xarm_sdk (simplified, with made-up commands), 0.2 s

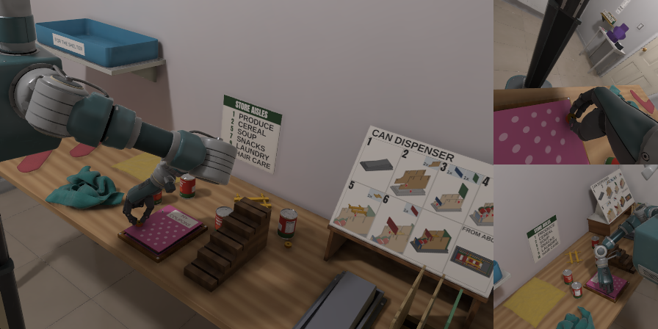R 328 -1 51, -1 0 -100, -85 53 1, 8, tips 15 40 122, 24 64 124, 6 63 125, -10 40 63, -21 39 57. Base. Camera -226 -974 861, 63 62 -47, 73 -68 10
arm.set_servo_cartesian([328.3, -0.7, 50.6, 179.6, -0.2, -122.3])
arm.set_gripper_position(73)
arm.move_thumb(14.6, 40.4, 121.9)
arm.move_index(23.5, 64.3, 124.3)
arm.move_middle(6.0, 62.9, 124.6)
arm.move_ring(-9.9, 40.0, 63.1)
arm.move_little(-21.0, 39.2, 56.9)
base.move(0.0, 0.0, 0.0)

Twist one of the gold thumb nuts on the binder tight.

arm.set_servo_cartesian([327.3, -2.0, 48.6, 179.5, -0.1, -142.0])
arm.set_gripper_position(0)
arm.move_thumb(17.9, 56.7, 115.0)
arm.move_index(21.8, 56.7, 121.6)
arm.move_middle(5.6, 52.4, 120.2)
arm.move_ring(-9.9, 40.1, 61.1)
arm.move_little(-20.0, 39.2, 54.9)
base.move(-0.1, 0.0, 0.0)
